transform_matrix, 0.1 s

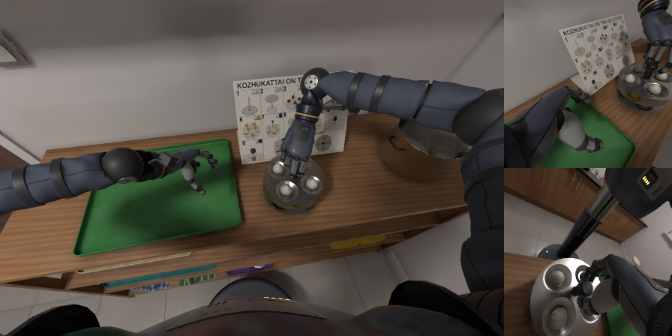R 451 -156 166, 0 0 -100, -92 38 0, 37, tips 15 21 125, 23 73 126, 6 73 126, -10 40 66, -22 39 59. L 441 103 151, -15 -48 -86, -95 31 0, 76, tips 15 -1 124, 24 -92 125, 6 -92 125, -10 -40 66, -21 -39 60. Base. Head -3 55. Camera 122 -5 643, 57 -3 -82, -6 -100 0
right matrix: -0.383 -0.924 -0.002 0.451 -0.924 0.383 0.004 -0.156 -0.003 0.003 -1.000 0.166; gripper: 0.037; thumb: 0.015 0.021 0.125; index: 0.023 0.073 0.126; middle: 0.006 0.073 0.126; ring: -0.010 0.040 0.066; little: -0.022 0.039 0.059
left matrix: -0.265 -0.952 -0.153 0.441 -0.822 0.306 -0.480 0.103 0.504 -0.001 -0.864 0.151; gripper: 0.076; thumb: 0.015 -0.001 0.124; index: 0.024 -0.092 0.125; middle: 0.006 -0.092 0.125; ring: -0.010 -0.040 0.066; little: -0.021 -0.039 0.060
base: 0.000 0.000 0.000
head: -0.060 0.960

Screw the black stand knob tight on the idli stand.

right matrix: -0.391 -0.920 -0.002 0.452 -0.920 0.391 0.004 -0.156 -0.003 0.003 -1.000 0.166; gripper: 0.029; thumb: 0.015 0.027 0.125; index: 0.023 0.067 0.126; middle: 0.006 0.068 0.126; little: -0.021 0.039 0.059
left matrix: -0.265 -0.952 -0.153 0.441 -0.822 0.306 -0.480 0.104 0.504 -0.001 -0.864 0.152
